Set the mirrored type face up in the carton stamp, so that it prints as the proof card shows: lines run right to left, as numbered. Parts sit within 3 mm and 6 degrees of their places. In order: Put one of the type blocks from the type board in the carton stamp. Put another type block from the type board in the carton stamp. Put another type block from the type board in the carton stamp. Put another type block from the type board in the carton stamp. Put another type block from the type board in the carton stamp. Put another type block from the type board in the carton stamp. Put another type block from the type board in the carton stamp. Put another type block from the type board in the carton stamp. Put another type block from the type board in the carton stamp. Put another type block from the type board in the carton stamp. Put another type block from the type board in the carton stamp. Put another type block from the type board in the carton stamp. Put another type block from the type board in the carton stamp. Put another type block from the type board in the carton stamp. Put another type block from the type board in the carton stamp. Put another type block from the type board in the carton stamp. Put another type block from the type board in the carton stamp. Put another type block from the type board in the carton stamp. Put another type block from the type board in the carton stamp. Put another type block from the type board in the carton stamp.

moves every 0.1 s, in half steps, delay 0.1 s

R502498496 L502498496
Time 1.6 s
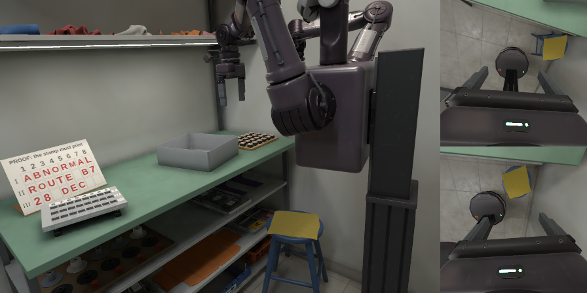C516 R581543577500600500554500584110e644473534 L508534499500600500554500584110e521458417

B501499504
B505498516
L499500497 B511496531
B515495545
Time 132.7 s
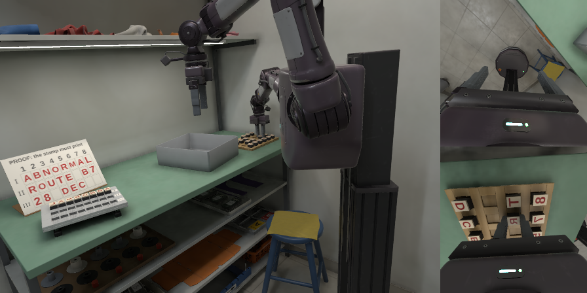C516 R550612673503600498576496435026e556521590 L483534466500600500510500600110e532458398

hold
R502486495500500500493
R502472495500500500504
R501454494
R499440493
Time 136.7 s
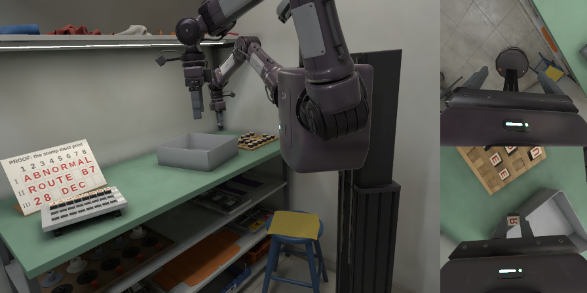C516 R484582632502600498541497409026e522487560 L483534446500600500494500600110e544458385

B498515570
B498516573
B498516575
B498516576
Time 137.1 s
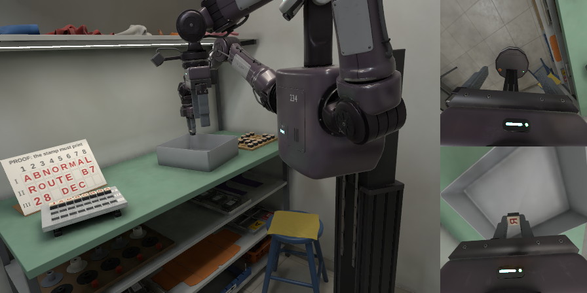C516 R448582601503600498560497420026e501487538 L488534419500600500472500596110e562458373

B498516576
R504498500 B498516573
B498515569
B499514563
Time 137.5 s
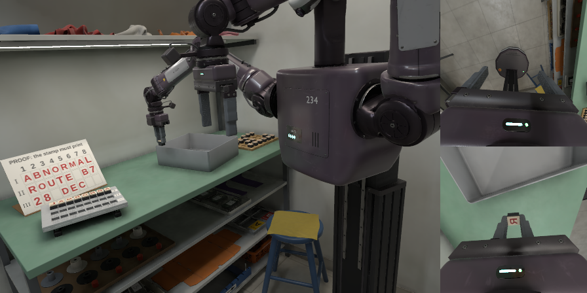C516 R419582560503600499577497436026e485487512 L500534392500600500451500587110e582458365

B499512556
B499510548
B499508539
B499506530
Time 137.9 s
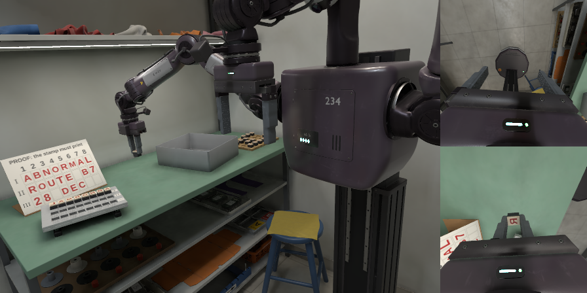C516 R405582527503600500586497450026e478488493 L513534375500600500437500577110e596458362

B500504520
B500502509
hold
hold
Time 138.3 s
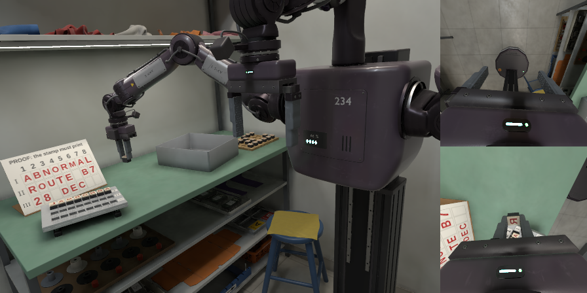C516 R401582517503600500589497454026e477488488 L517534371500600500433500574110e600458362

hold
hold
hold
R501496483500506500500
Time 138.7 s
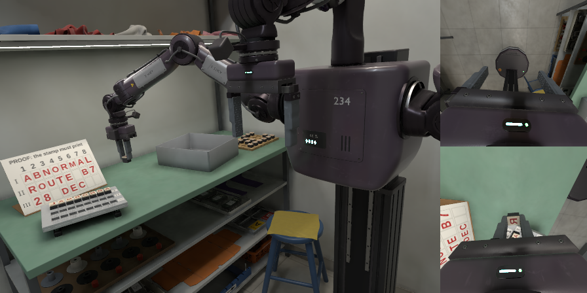C516 R401582517503600500589497454026e477487488 L517534371500600500433500574110e600458362

R498498466500514500500
R492500446500522500500
R489498427500528500500
R489502418500530500500
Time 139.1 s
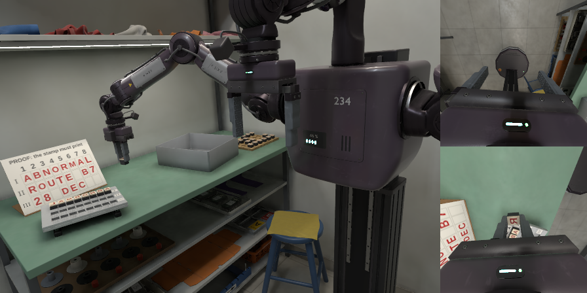C516 R400582508503600499582497443026e476486485 L517534371500600500433500574110e600458362

R489508418500532500500
R488516420499532502500
R488526424499530502500
R491538439500524500500
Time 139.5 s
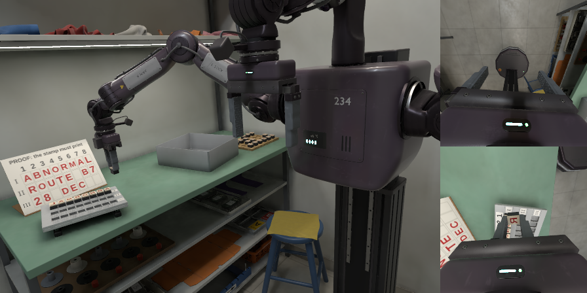C516 R397585490503600498566497425026e474488480 L517534371500600500433500574110e600458362

R494548455500518500500
R497542477499510502500
R502526492
R505510498
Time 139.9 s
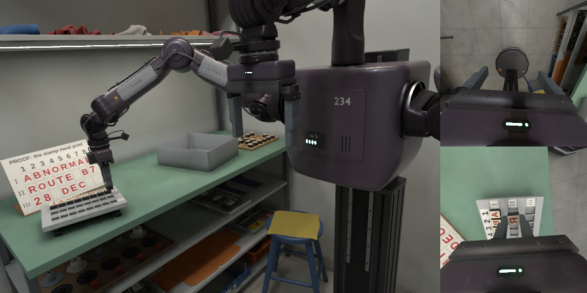C516 R395595481503600498557497418026e471492479 L517534371500600500433500574110e600458362

R504500500500500500500
hold
R503498499
hold
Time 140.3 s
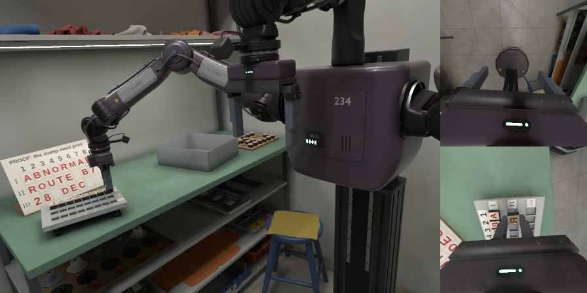C516 R395596481503600498557497418026e470493479 L517534371500600500433500574110e600458362

hold
R504510502
R505524502
R504528502
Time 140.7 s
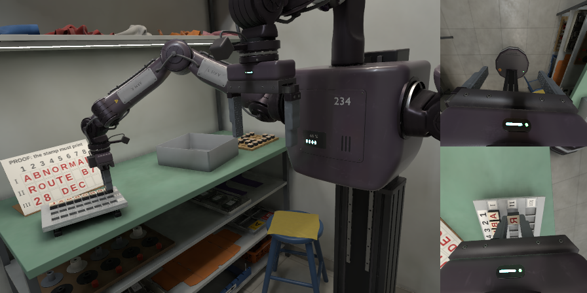C516 R395598481503600498557497418026e470494479 L517534371500600500433500574110e600458362

R504524502
R504518500
R507516499500500500512
R507516499
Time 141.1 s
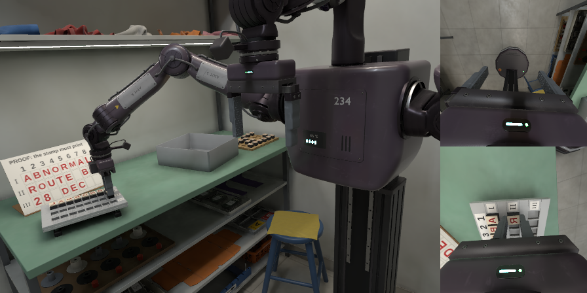C516 R395602482502600498557498418026e469496479 L517534371500600500433500574110e600458362

hold
hold
hold
hold
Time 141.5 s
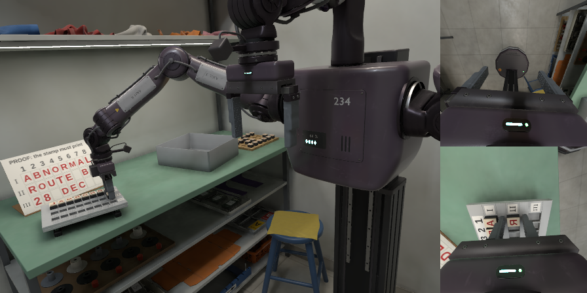C516 R395604481503600498557497418038e468497479 L516534371501600500433500574110e600458362

hold
hold
hold
R502488501
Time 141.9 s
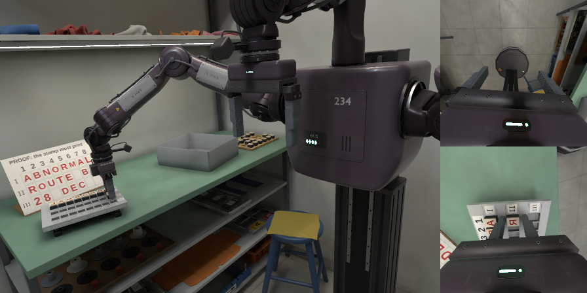C516 R395604481503600498557497418038e468497479 L517534371500600500433500574110e600458362

R504474502
R505458502
R505446509
R507444523
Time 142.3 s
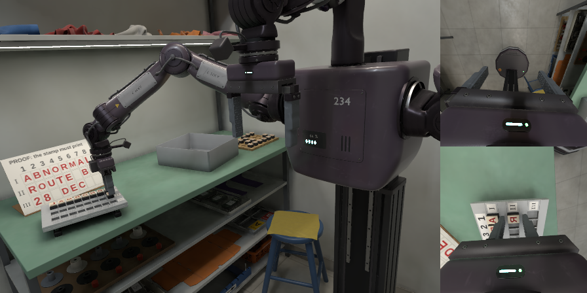C516 R395597482502600498557497418038e471492479 L517534371500600500433500574110e600458362

R509448537
R511458549
R511468558
R514478561
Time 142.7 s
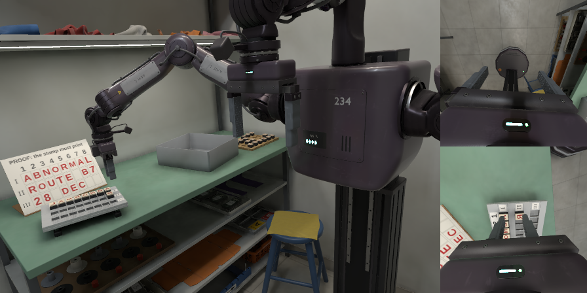C516 R397587491502600498557497418038e474488483 L517534371500600500433500574110e600458362

R513484563500498500500
R514488566500486500500
R514490566500472500500
R514494566502466501500
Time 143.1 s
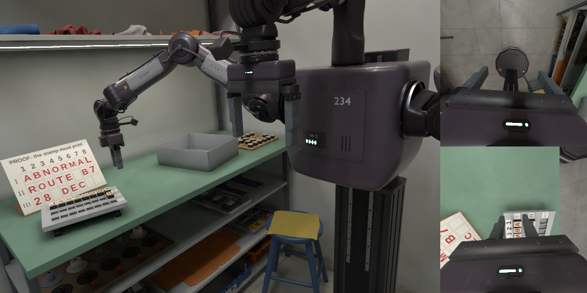C516 R399584506503600498563497422038e476488487 L517534371500600500433500574110e600458362

R514496566502466501500
R512496565499466502500
R512498565499466502500
R514498566501466503500
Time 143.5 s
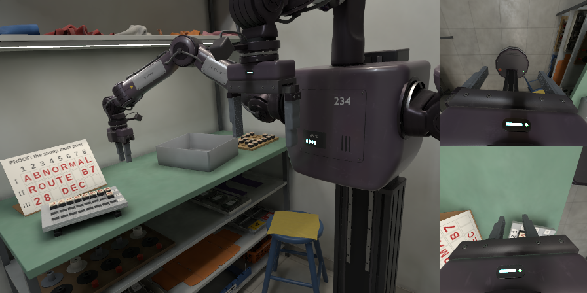C516 R401584521502600499581497442038e476490491 L517534371500600500433500574110e600458362

R514498566501466503500
R514498566502466501500
R513498563502466501500
R512498556499466502500
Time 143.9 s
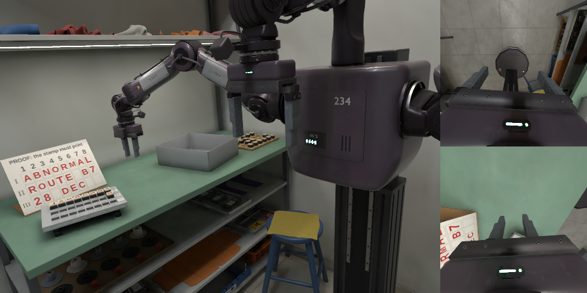C516 R403584537501600500595499469038e476494496 L517534371500600500433500574110e600458362

R511498547499466502500
R509498533502468501500
R506496520502470501500
R505496509499480502500
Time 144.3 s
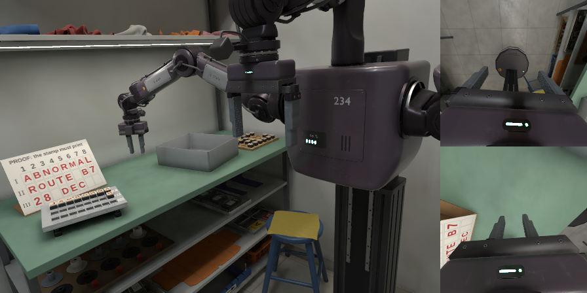C516 R405584545501600500600499491038e476497500 L517534371500600500433500574110e600458362

hold
hold
hold
B500500497
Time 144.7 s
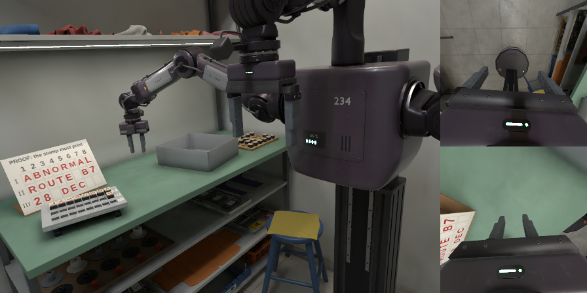C516 R405584545500600500600500497038e477497500 L517534371500600500433500574110e600458362

B499499489
B497498477
B496496465
R505500504500500500500 B495495454
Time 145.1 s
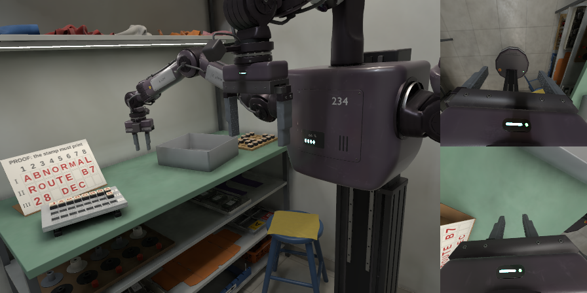C516 R413584558500600500600500490038e481497508 L513534377500600500438500578110e595458362

B493494444
R503498499 B492494437
B492494432
B491494428
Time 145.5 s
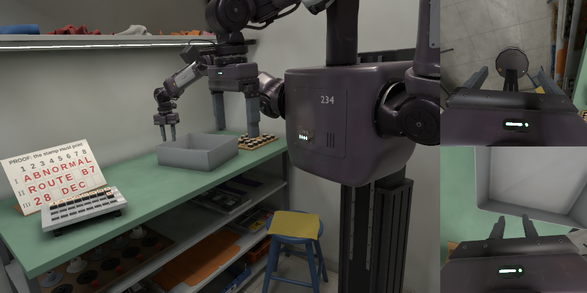C516 R440584594501600500596499471038e498497531 L504534396500600500454500589110e582458366

B491493426
B491493426
B491493427
B492494431
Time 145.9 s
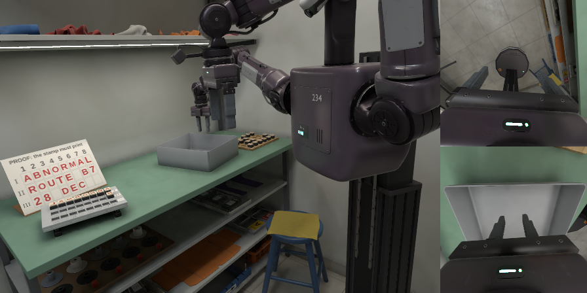C516 R481584627500600500587500450038e523497553 L498534421500600500476500597110e567458373

B493494438
B494495446
B495496454
B496497465
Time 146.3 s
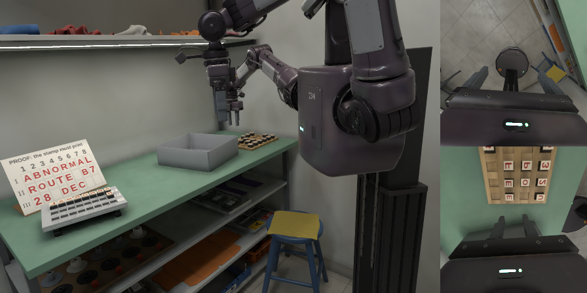C516 R517584646500600500577500436038e546497566 L498534440500600500493500600110e557458381

B497497476
B498499488
hold
hold
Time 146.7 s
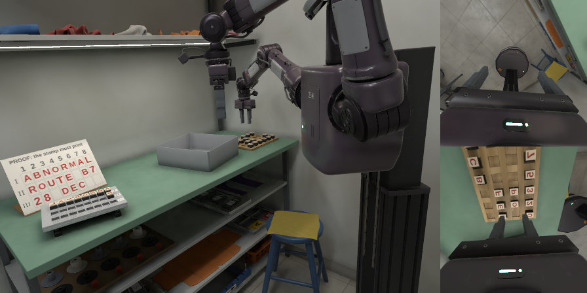C516 R527584650500600500574500432038e552497569 L499534445500600500498500600110e555458383

hold
hold
hold
R507522499
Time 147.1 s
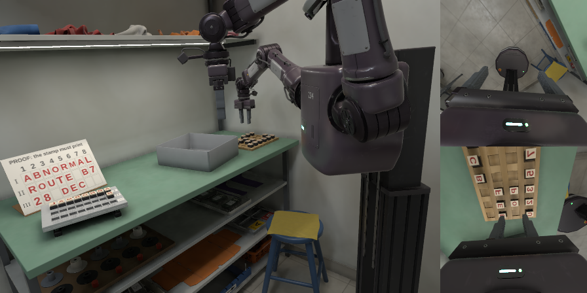C516 R527584650500600500574500432038e552497569 L498534445500600500498500600110e555458383

R510548498
R510574498
R505588498
R505584498
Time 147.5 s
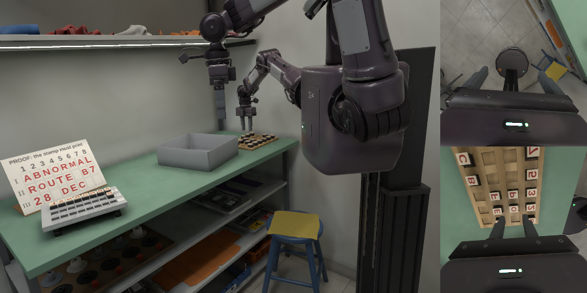C516 R528602650501600499574499432038e551505572 L498534445500600500498500600110e555458383

R503568497
R501544498
R502526496
R502510496
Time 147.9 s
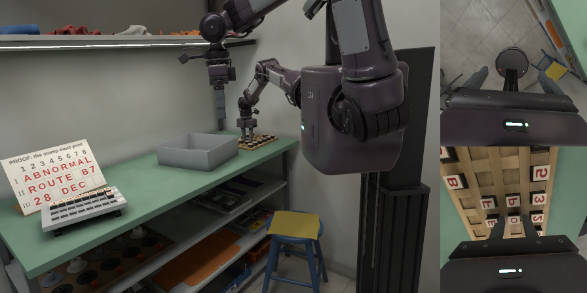C516 R528612650500600500574499432038e550512574 L498534445500600500498500600110e555458383

hold
hold
R503496497500500500482
hold
hold
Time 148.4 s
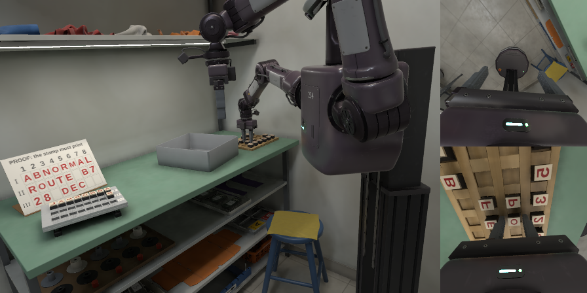C516 R529612650500600500574499432036e550513574 L498534445500600500498500600110e555458383

hold
hold
hold
R502494496501500503493
R502484496501500503504
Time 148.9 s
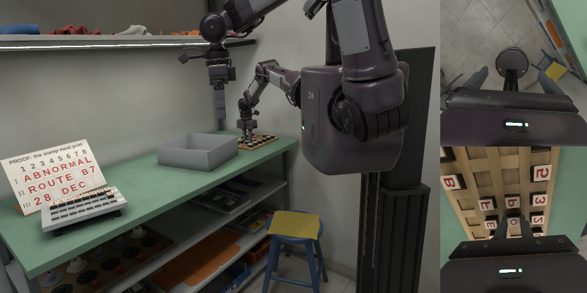C516 R529612650500600500574500432026e550512574 L498534445500600500498500600110e555458383

R502468496500500500500
R502448496
R501434494500502500500
R497424488500504500500
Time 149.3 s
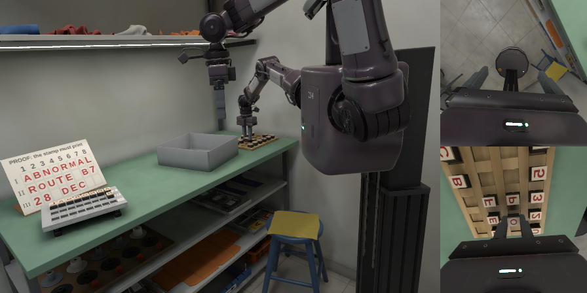C516 R528604650500600500573500432026e551505572 L498534445500600500498500600110e555458383

R493424481500508500500
R486428474500514500500
R477436463498518499500
R470452451498524499500
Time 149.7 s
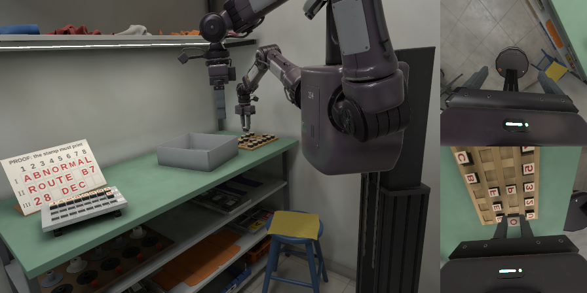C516 R525588646499600500567500426026e550493566 L498534445500600500498500600110e555458383

R463468441500530500500
R460482438500534500500
R458492437500534500500
R461498440500530500500
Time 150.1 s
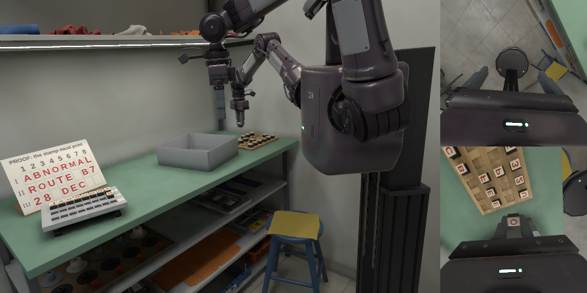C516 R517582633500600500548500412026e548483558 L498534445500600500498500600110e555458383

R467498447500526500500
R476498461500520500500
R487498476500512500500
R494498489499506502500
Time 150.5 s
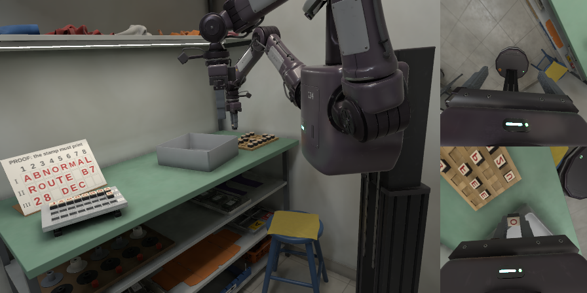C516 R510582623500600500531500405026e547480554 L498534445500600500498500600110e555458383

R500498496
R503498497500500500500
hold
B500500501
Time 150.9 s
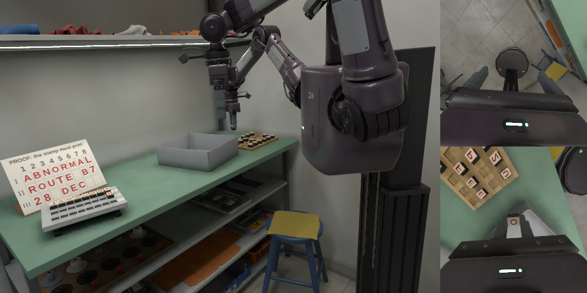C516 R509582622500600500530500405026e547480554 L498534445500600500498500600110e555458383

B502501507
B507502517
B511504529
B515505541
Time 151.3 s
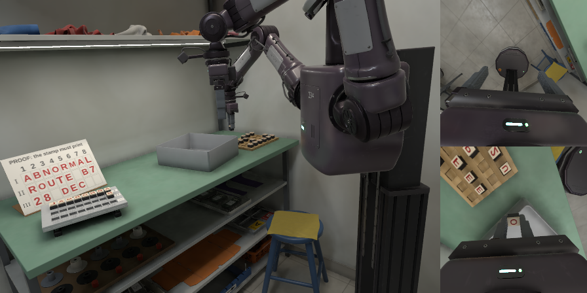C516 R502582619499600500533500406026e539480551 L498534441500600500494500600110e556458381

B519507552
B523508560
B525509566
B526510570
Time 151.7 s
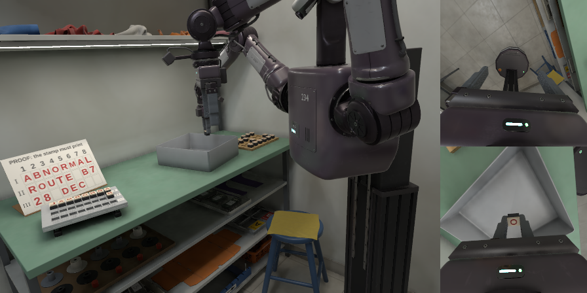C516 R465582597500600500549500413026e512480535 L490534421500600500477500597110e559458371

B526511573
B527511575
B526510573
B525510570
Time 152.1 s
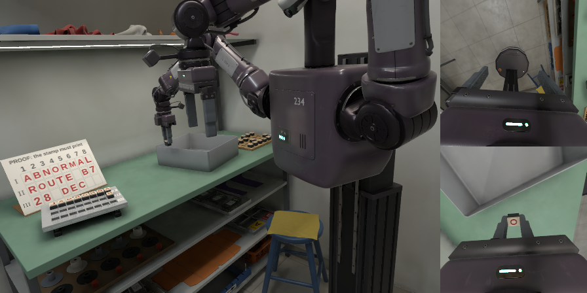C516 R423582559500600500568500426026e483480509 L488534393500600500456500590110e566458360

B524509564
B521508557
B517506548
B514505538
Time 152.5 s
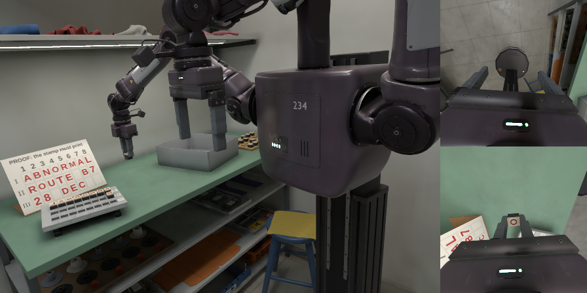C516 R395582520500600500580500441026e464480484 L490534369500600500439500579110e574458353

B510503526
B505502514
hold
hold
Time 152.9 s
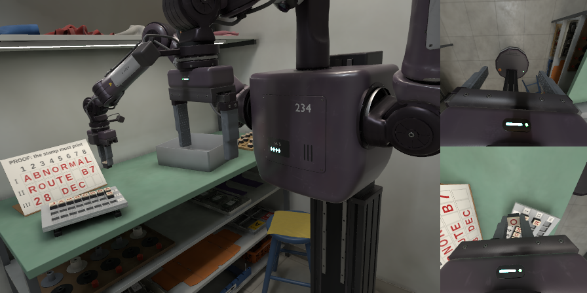C516 R387582505500600500584500446026e460480477 L493534361500600500434500575110e576458351

hold
hold
hold
hold
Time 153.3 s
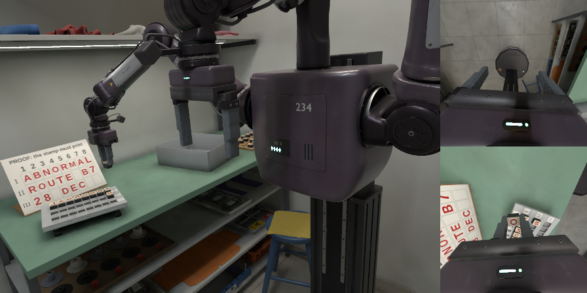C516 R387582505500600500584500446026e460480477 L493534362500600500434500575110e576458351

hold
hold
R505498489500506500500
R505498474500512500500
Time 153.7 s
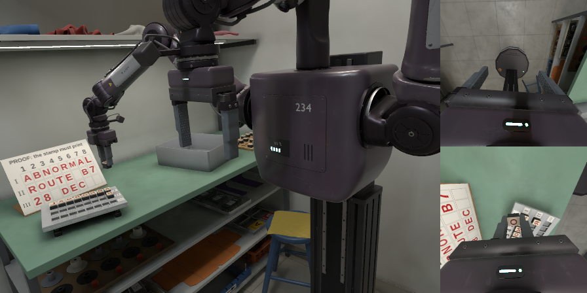C516 R387582505500600500584500446026e460479476 L493534362500600500434500575110e576458351

R505498456500520500500
R507500442500526500500
R508506433500530500500e506496505
R509512432500532500500e504502520
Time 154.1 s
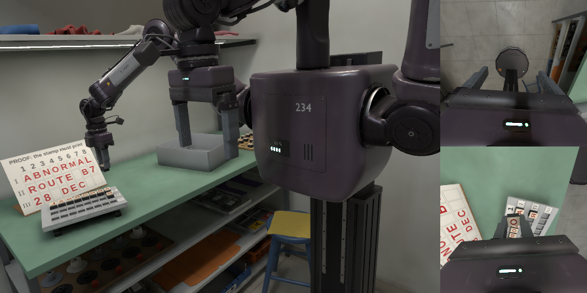C516 R388583494500600500573500432026e462477475 L493534361500600500434500575110e576458351

R509524438500530500500e496512522
R508534444500526500500e487524523
R506540459500518500500e484530521
R505542476500512500500
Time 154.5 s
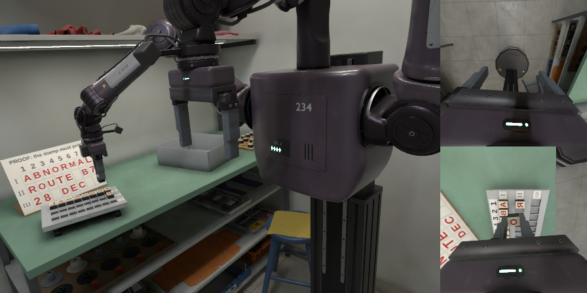C516 R389589481500600500557500418026e460481481 L493534362500600500434500575110e576458351

R505532489
R503518497
R504508500499500502500
hold
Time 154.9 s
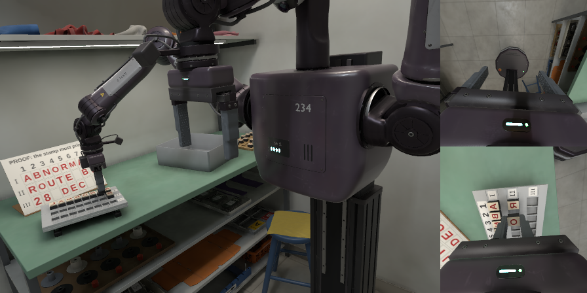C516 R390596479500600500554500416026e458484482 L493534362500600500434500575110e576458351

hold
hold
R503512499
R503524499
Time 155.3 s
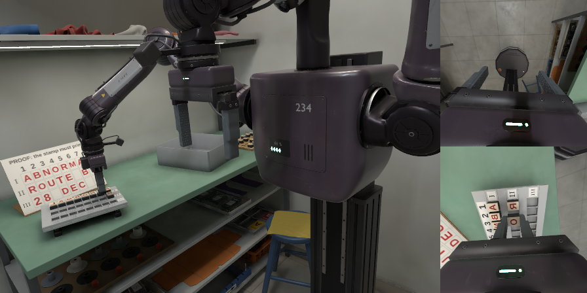C516 R390596479500600500554500416026e458485482 L493534362500600500434500575110e576458351

R503526499
R503522499
R504518500
R503512499500500500512
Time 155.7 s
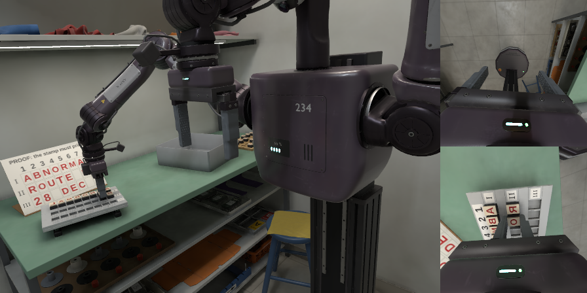C516 R390603478500600500554500416026e456488482 L493534362500600500434500575110e576458351

hold
hold
hold
hold
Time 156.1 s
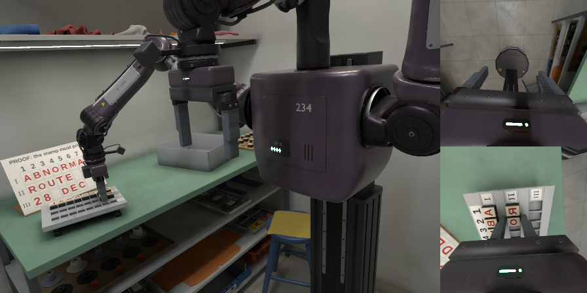C516 R390604478500600500554500416038e455488482 L493534362500600500434500575110e576458351

hold
R504486500
R504476502
R504462502
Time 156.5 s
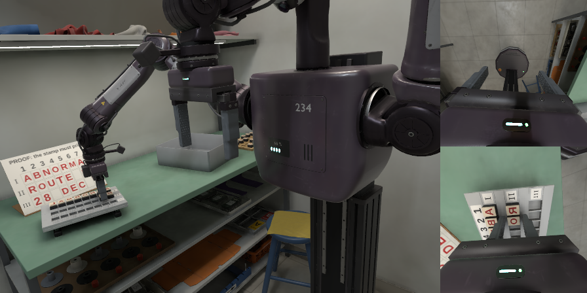C516 R390602479500600500554500416038e456487482 L493534362500600500434500575110e576458351

R506452505
R510446518
R513446530
R516454542
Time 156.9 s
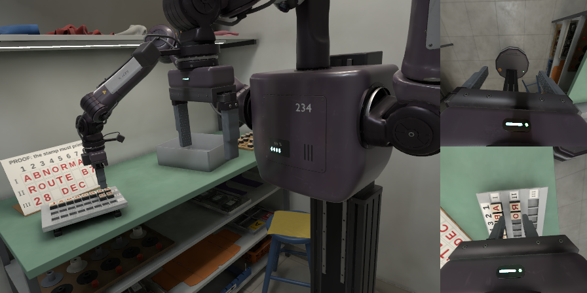C516 R391591482500600500554500416038e462481483 L493534362500600500434500575110e576458351

R518466552e522490519
R523476557e520498529
R522482558500498500500
R522488558500486500500
